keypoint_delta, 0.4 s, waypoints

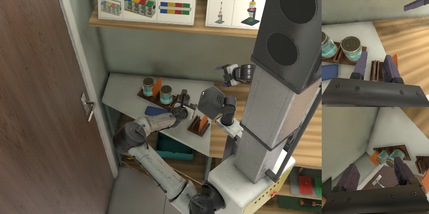R 271 1318 1201, -60 64 48, 29 73 -62, 78. L 106 1371 1053, 47 48 74, 85 0 -53, 36. Base. Camera 1540, -2 79 61, 100 3 0

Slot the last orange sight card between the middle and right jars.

R500500500500500500500500500 L550501445501501500501500500 B500500500
